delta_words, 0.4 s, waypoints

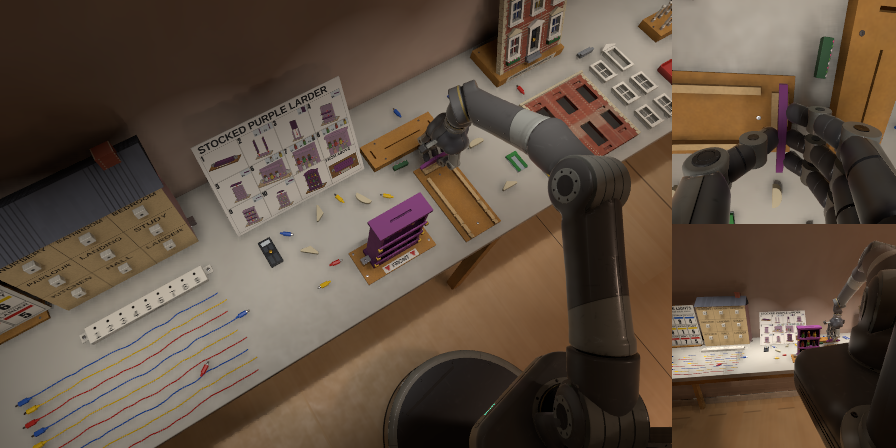R 294 1227 726, -4 100 8, -52 -9 85, 4, tips 0 -17 175, 30 10 178, 0 10 178, -30 10 178. Base. Camera 1300, 0 92 39, 100 0 0

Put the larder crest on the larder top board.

R left 60 up 116 near 93 tipright 1 close 4t500512495i500493497m500494498r500493497 B500500500
